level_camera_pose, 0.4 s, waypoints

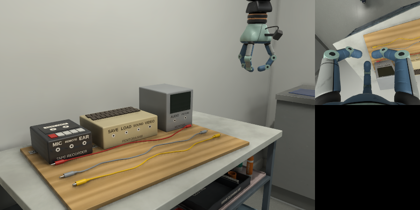R 314 104 901, 0 100 0, -99 0 11, 25, tips 0 -22 133, 17 9 133, -17 9 133. Base. Camera 1256, 0 24 97, 100 0 0
R578526475500600500401500511025t500500500i500500500m500500500 B500500500

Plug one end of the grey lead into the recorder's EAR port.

R578526475500600500401500511013t500504499i496498498m504498498 B479566505
